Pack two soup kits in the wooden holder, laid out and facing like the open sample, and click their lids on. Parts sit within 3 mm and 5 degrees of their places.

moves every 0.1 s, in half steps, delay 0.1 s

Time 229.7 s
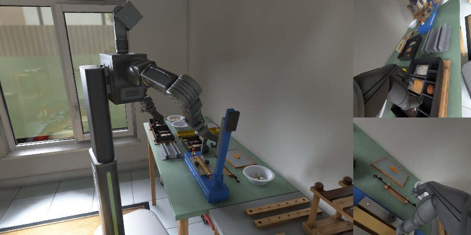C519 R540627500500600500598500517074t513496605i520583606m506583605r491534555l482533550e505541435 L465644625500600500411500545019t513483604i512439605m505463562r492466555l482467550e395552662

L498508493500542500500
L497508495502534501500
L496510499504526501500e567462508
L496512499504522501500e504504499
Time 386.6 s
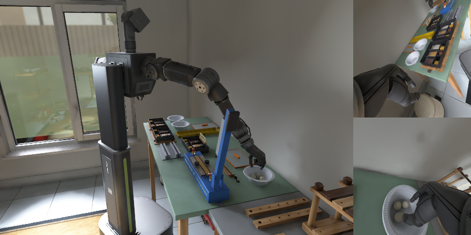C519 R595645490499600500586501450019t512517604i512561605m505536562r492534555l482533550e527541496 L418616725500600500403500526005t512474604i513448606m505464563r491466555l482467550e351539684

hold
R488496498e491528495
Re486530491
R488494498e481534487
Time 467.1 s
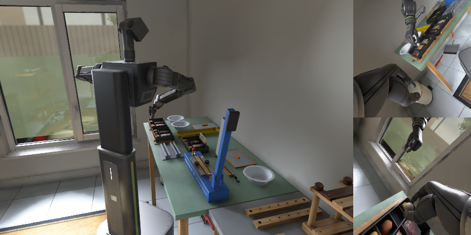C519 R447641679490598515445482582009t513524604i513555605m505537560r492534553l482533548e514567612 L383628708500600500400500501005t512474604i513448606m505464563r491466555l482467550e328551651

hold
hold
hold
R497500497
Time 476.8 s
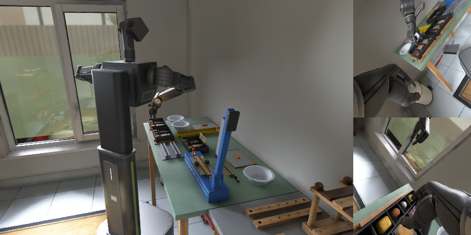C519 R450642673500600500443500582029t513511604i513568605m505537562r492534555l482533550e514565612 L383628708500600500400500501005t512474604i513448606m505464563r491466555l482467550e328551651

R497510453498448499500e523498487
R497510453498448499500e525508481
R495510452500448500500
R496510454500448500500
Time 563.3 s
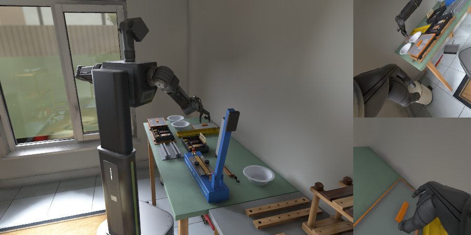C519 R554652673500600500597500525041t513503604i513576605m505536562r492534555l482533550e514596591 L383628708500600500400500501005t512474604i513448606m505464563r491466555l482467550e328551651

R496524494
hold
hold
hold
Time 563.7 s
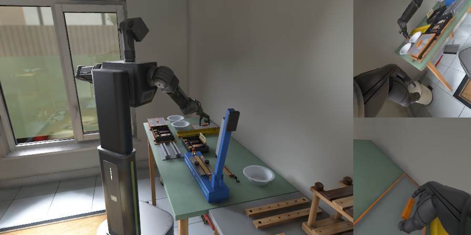C519 R553658673500600500597500525041t513503604i513576605m505536562r492534555l482533550e512596593 L383628708500600500400500501005t512474604i513448606m505464563r491466555l482467550e328551651

hold
hold
hold
R497498497
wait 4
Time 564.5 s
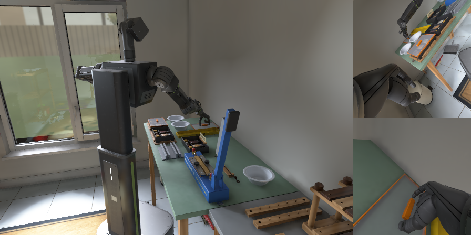C519 R554658673500600500597500525041t513503604i513576605m505536562r492534555l482533550e512596593 L383628708500600500400500501005t512474604i513448606m505464563r491466555l482467550e328551651

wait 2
Rt500506500i500493500
Rt500511500i500488500
Rt500504500i500495500
Rt500508500i500492500m500500498r500500499l500500499
Rt501513499i501487499m500500497r500500497l500500498
Rt501515498i501486498l501500498
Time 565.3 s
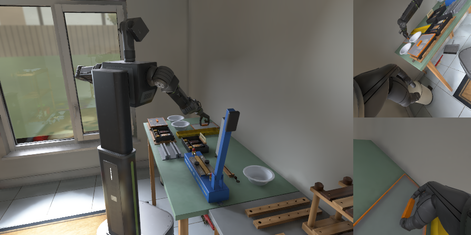C519 R554658673500600500597500525031t513508605i513569605m505536562r492534555l482533550e512596593 L383628708500600500400500501005t512474604i513448606m505464563r491466555l482467550e328551651

Rt501516498i501485498m500500497l501500498
Ri501484498m500500497r500500498l501500498
Rr500500498l500500498
Rm500500497r500500498l500500498
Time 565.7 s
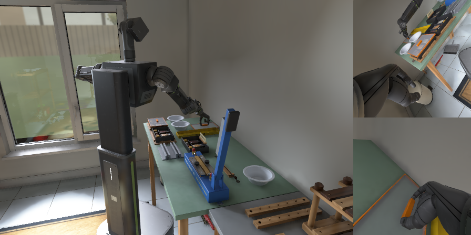C519 R554658673500600500597500525029t513510605i513567605m505536557r492533552l483533547e512596593 L383628708500600500400500501005t512474604i513448606m505464563r491466555l482467550e328551651

hold
Rt501516498m500500498r500500498l500500498
R496496494
R496482494m500501498r500501498l500501498
R495464496
R488436498500494500500
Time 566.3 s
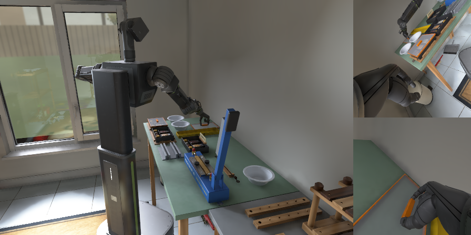C519 R554657673500600500597500525029t513510605i512567605m505537554r492533549l482533544e512596593 L383628708500600500400500501005t512474604i513448606m505464563r491466555l482467550e328551651

R477416499500486500500e530490487
R459412497500474500500t500516498r499501499l500501499
R440424497500462500500
R427446497500454500500
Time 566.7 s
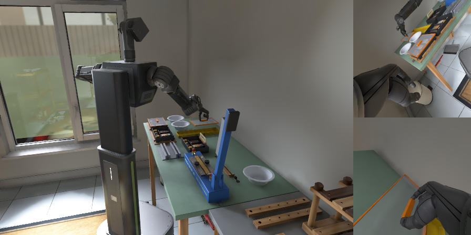C519 R551646673500600500595500531030t513510605i512567605m505537553r492534548l482534543e516597589 L383628708500600499400500501005t512474604i513448606m505464563r491466555l482467550e328551651

R421466497500450500500
R419482496500448500500
R418492494498448499500
R416498487500446500500
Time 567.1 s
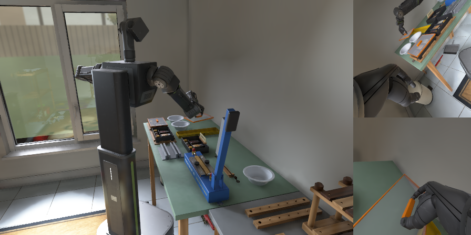C519 R540639673500600501584500555030t512510605i512567605m505537553r491535547l482535543e519599583 L383628708500600499400500501005t512474604i513448606m505464563r491466555l482467550e328551651

R415500478500448500500
R410500468499448502500
R407500456499448502500e519506456
R402500446499448502500
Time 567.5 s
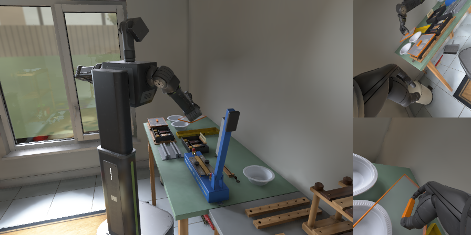C519 R527638671501600500565499576030t512510605i512567605m505537553r491535547l482535543e519602576 L383628708500600499400500501005t512474604i513448606m505464563r491466555l482467550e328551651

R399502435500448500500
R395502423500448500500
R394502414500448500500
R391502403497450501500
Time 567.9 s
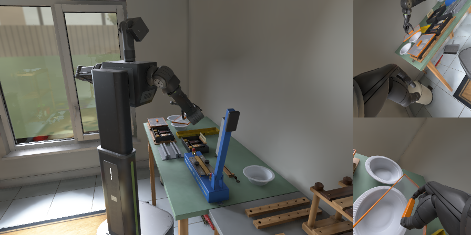C519 R512638662501600501540499591030t512510605i512567605m505537553r491535547l482535543e522604567 L383628708500600499400500501005t512474604i513448606m505464563r491466555l482467550e328551651

R391502396497450501500
R392502393497452501500e522494434
R393502391499452502500e521490435
R395502391499454502500e520488439
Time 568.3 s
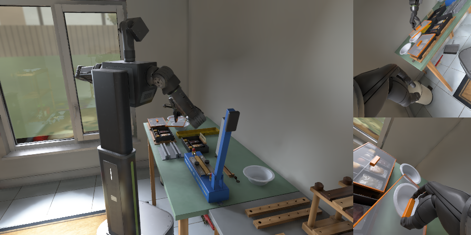C519 R495638646500600501514499599030t512510605i512567605m505537553r491535547l482535543e523605555 L383628708500600499400500501005t512474604i513448606m505464563r491466555l482467550e329551651

R395504391497454501500
R403504400498458499500
R413506412498462499500
R437516435498472499500
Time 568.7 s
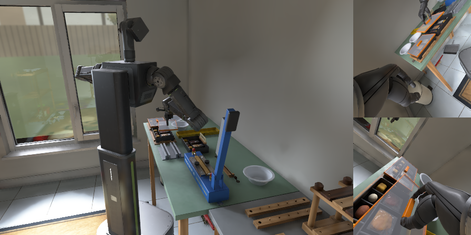C519 R479638629500600501489499599030t512510605i512567605m505537553r491535547l482535543e524605546 L383628708500600499400500501005t512474604i513448606m505464563r491466555l482467550e329551651

R457526458
R478524478499492502500
hold
R495508496
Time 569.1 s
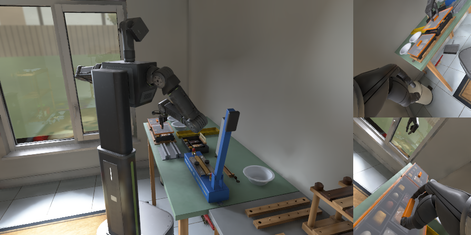C519 R471641621500600500477500597030t512510605i512567605m505537553r491535547l482535543e523606541 L383628708500600500400500501005t512474604i513448606m505464563r491466555l482467550e329551651

hold
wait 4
R494502498
hold
hold
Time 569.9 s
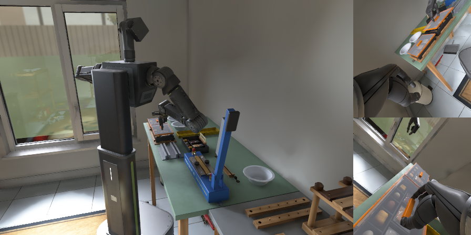C519 R471641620499600500476499597030t512510605i512567605m505537553r491535547l482535543e523606541 L383628708500600500400500501005t512474604i513448606m505464563r491466555l482467550e329551651

hold
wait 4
R499508504498500499500
R502514507
R503518509497500501500
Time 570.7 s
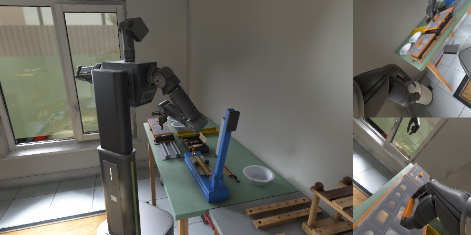C519 R470642621499600500476500597030t512510605i512567605m505537553r491535547l482535543e523606541 L383628708500600500400500501005t512474604i513448606m505464563r491466555l482467550e329551651

R503518509
R502516507499500502500
R499512504
hold
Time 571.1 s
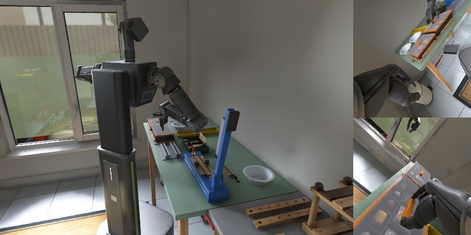C519 R471644622498600499476500597030t512510605i512567605m505537553r491535547l482535543e523606541 L383628708500600500400500501005t512474604i513448606m505464563r491466555l482467550e329551651

hold
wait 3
R499504497
hold
hold
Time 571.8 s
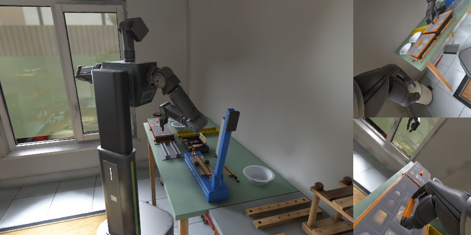C519 R472645622498600499476500597030t512510605i512567605m505537553r491535547l482535543e523606541 L383628708500600500400500501005t512474604i513448606m505464563r491466555l482467550e329551651

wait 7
R494504498
hold
R494506498
R496506499
R496506499
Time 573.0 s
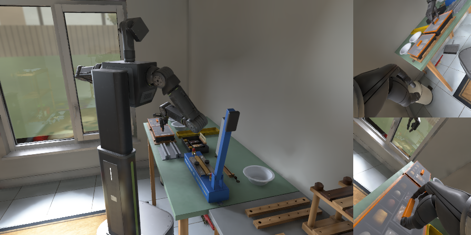C519 R472645622498600499476500597030t512510605i512567605m505537553r491535547l482535543e523606541 L383628708500600500400500501005t512474604i513448606m505464563r491466555l482467550e329551651

R496506499
R496506499t502516498r500501500
R496508499
R496508499
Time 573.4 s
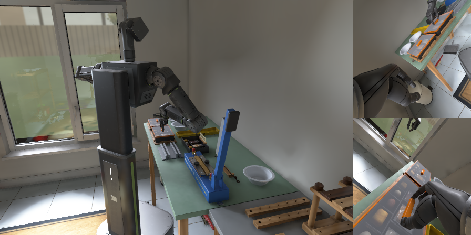C519 R472646622498600499476500597030t512510605i512567605m505537553r491535547l482535543e523606541 L383628708500600500400500501005t512474604i513448606m505464563r491466555l482467550e329551651

R496508499
R496508499
hold
hold
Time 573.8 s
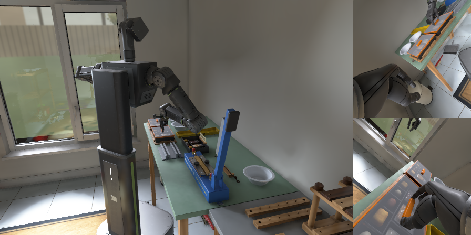C519 R472647622498600499476500597030t513510605i512567605m505537553r491536547l482535543e523606541 L383628708500600500400500501005t512474604i513448606m505464563r491466555l482467550e329551651

hold
hold
hold
hold
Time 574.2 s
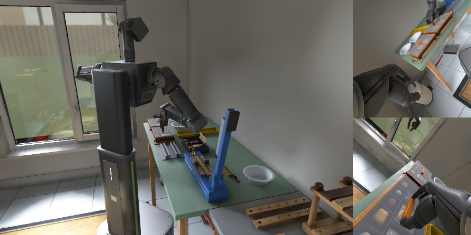C519 R472647622498600500476500597030t513510605i512567605m505537553r491536547l482535543e523606541 L383628708500600500400500501005t512474604i513448606m505464563r491466555l482467550e329551651

hold
hold
hold
hold
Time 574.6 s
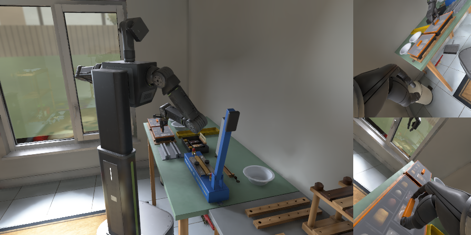C519 R472647622498600500476500597030t513510605i512567605m505537553r491536547l482535543e523606541 L383628708500600500400500501005t512474604i513448606m505464563r491466555l482467550e329551651

hold
hold
hold
hold
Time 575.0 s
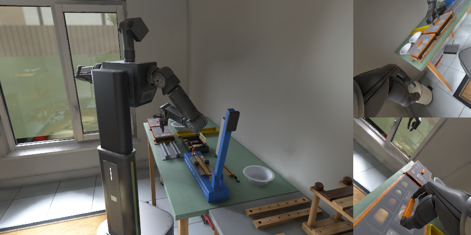C519 R472647622498600500476500597030t513510605i512567605m505537553r491536547l482535543e523606541 L383628708500600500400500501005t512474604i513448606m505464563r491466555l482467550e329551651

Lt500504501i499495500
Lt500510501i499489500
Lt500512500i499488500
hold
hold
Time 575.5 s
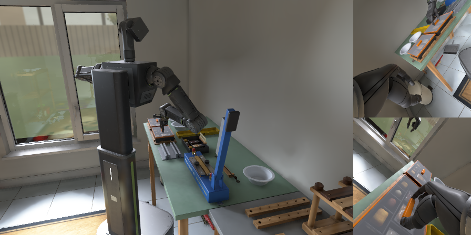C519 R472647622498600500476500597030t513510605i512567605m505537553r491536547l482535543e523606541 L383628708500600500400500501018t512482605i512439606m505464563r491466555l482467550e329551651

hold
hold
hold
L500504494500502500500
R497502497 L509506484500506500500
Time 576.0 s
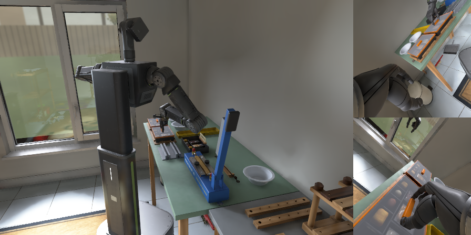C519 R472647622498600500476500597030t513510605i512567605m505537553r491536547l482535543e523606541 L383628708500600500400500501024t512486604i512435606m505464563r491466555l482467550e329551651

L523508468500512500500
R497498497 L540512450500520500500
R496496499 L555514430500528500500
R496492499 L569518413501536498500
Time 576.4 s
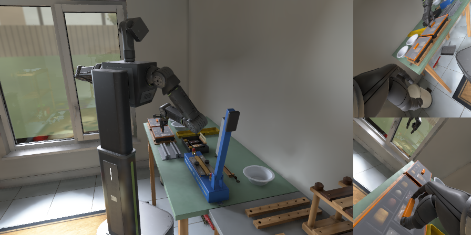C519 R472647622498600499476500597030t513510605i512567605m505537553r491536547l482535543e523606541 L388629703499600500400499509024t512486604i512435606m505464563r491466555l482467550e328551651

R496486499 L579520402501540498500
R496474499 L583522395499544497500
R500458500 L586522394498544499500
R510440501 L586522394498544499500
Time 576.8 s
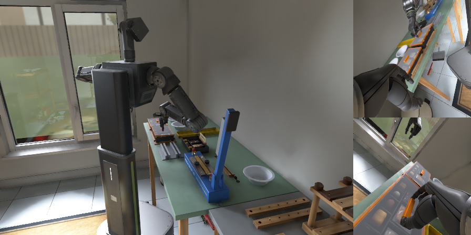C519 R472644622498600499476500597030t512510605i513567605m505537553r491536547l482535543e523606541 L401632688500600500405500530024t512486604i512435606m505464563r491466555l482467550e329553652

R531432508 L586520394500544500500
R565444513 L586520394501544498500e555542544
R596462521t500516498 L589520392499544497500
R620480525 L589520392499544497500
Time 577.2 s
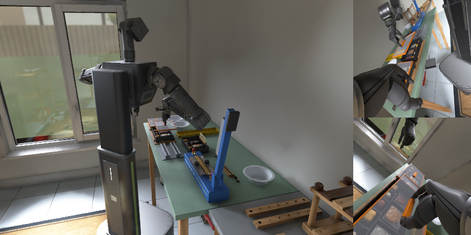C519 R478634623498600499476500597030t513510605i512567605m505537553r491536547l482535543e528602543 L415635671499600500415499552024t512486604i512435606m505464563r491466555l482467550e334558656

R628490526 L589520392498544499500
R630494527 L586520394500544500500
R627494525 L586520394500544500500
R614494523 L586520394501544498500e620560546
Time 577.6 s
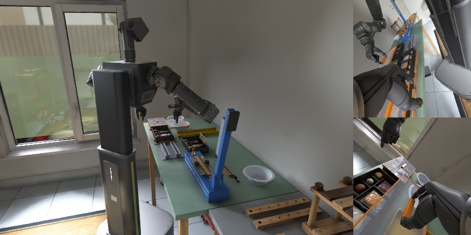C519 R499632628498600499476500597030t512510605i512567605m505537553r491536547l482535543e538591540 L430638654499600500430499572024t512486604i512435606m505464563r491466555l482467550e344565662

R597494520 L586520394501544498500
R571498513 L586520394501544498500
R547498509 L587520392500544500500
R524500504 L587520392498544499500
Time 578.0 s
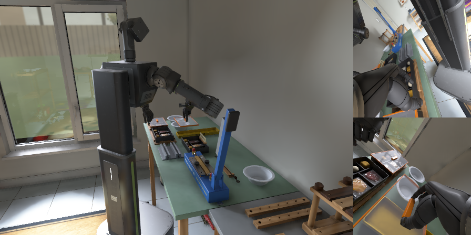C519 R515631631498600499476500597030t512510605i512567605m505537553r491536547l482535543e543583538 L445641637500600501450499587024t512486604i512435606m505464563r491466555l482467550e360574668

L587520392498544499500
L586518394501544498500e668544490
L583518397501542498500e665536479
L575516407501538498500
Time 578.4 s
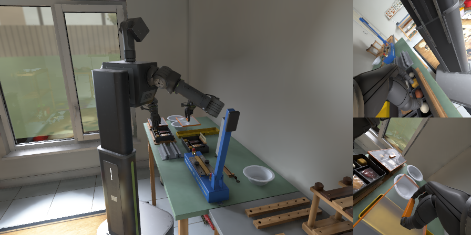C519 R517631631498600499476500597030t512510605i512567605m505537553r491536547l482535543e544582538 L459644620499600500473500596024t512486604i512435606m505464563r491466555l482467550e383583668

L562514422501532498500
L547510440501524498500
L531508458500516500500
L515504475
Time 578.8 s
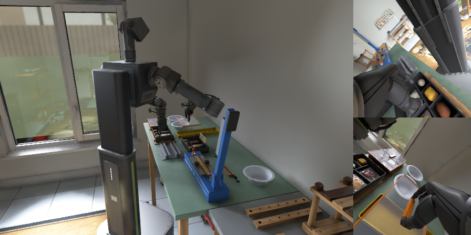C519 R517631631498600499476500597030t512510605i512567605m505537553r491536547l482535543e544582538 L470646607500600500490500599024t512486604i512435606m505464563r491466555l482467550e402587664

hold
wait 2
L496502501501500498500
hold
hold
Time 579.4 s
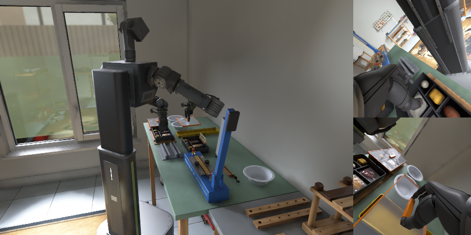C519 R517631631498600499476500597030t512510605i512567605m505537553r491536547l482535543e544582538 L471646605500600500492500600024t512486604i512435606m505464563r491466555l482467550e406588663

L496502499
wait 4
L496500499
hold
hold
hold
L494500500499496502500t500501500i500499500
L489502501499492502500t500506500i500493500
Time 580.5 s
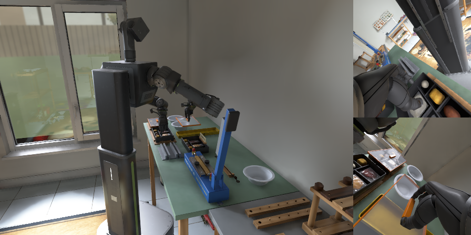C519 R517631631498600499476500597030t512510605i512567605m505537553r491536547l482535543e544582538 L471646605500600500492500600024t512486604i512435606m505464563r491466555l482467550e406588663

L485502501497484503500t500512500i500488500
L480502502497478503500t500516500i500484499
L477502501496470505500t501518499i501483498
L472504501497466508500t501514499i501487498
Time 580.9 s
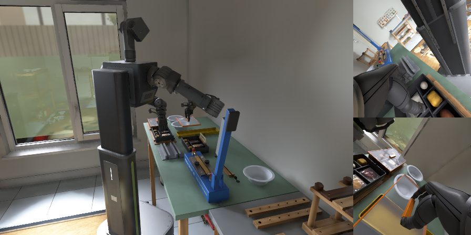C519 R517631631498600499476500597030t512510605i512567605m505537553r491536547l482535543e544582538 L470646606498600499484501599044t512499605i512421605m505464563r491466555l482467550e403589663

L470504501495462509500
L468504502495460509500t500503499
L468504502495458509500
L466502501495460509500
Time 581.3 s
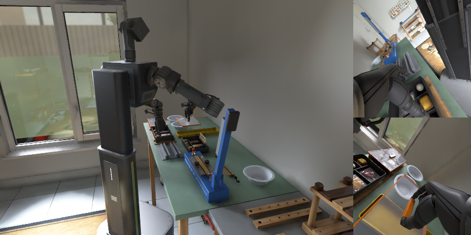C519 R517631631498600499476500597030t512510605i512567605m505537553r491536547l482535543e544582538 L465646606494600495463502593060t513510603i513411604m505464563r491466555l482467550e396590664

L467502504495460509500
L468504502495460509500e470500501
L467504504497460509500
L468504502495460509500
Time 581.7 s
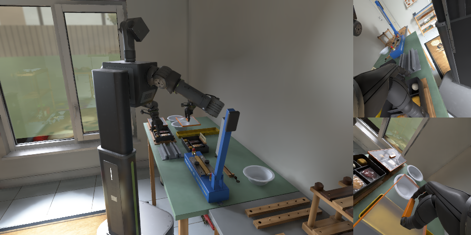C519 R517631631498600499476500597030t512510605i512567605m505537553r491536547l482535543e544582538 L460647606491599491443502582060t513510603i513411604m505464563r491466555l482467550e387590664

L470504501495464509500
L477504501496470507500
L479504499498478506500
L485502501499484504500
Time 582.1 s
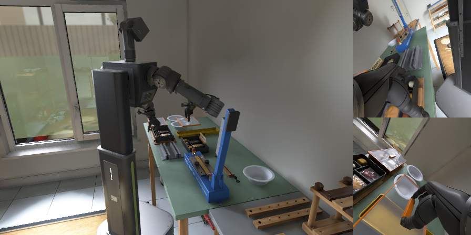C519 R517631631498600499476500597030t512510605i512567605m505537553r491536547l482535543e544582538 L456647606488598486428501570060t513510603i513411604m505464563r491466555l482467550e379591663

hold
L494502500
L496502499500498500500
L496502499
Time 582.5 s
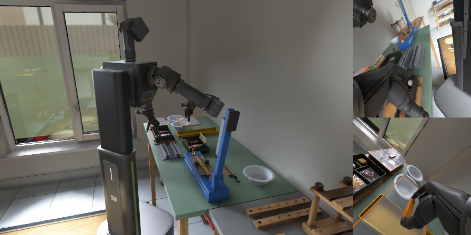C519 R517631631498600499476500597030t512510605i512567605m505537553r491536547l482535543e544582538 L455647607487598485424500565060t513510603i513411604m505464563r491466555l482467550e377591662

L496502499
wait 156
Rt502516498i502484497
hold
hold
hold
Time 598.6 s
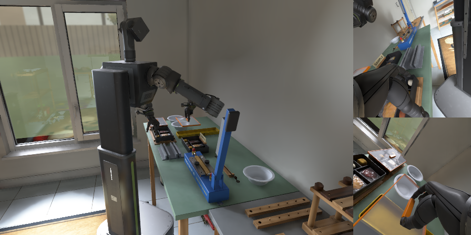C519 R517631631498600499476500597030t513510605i513567605m505537553r491536547l482535543e544582538 L455647607487598485424500565060t513510603i513411604m505464563r491466555l482467550e376591662

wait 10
L496506499
L495510496
L495516496
L495522496
L496526499
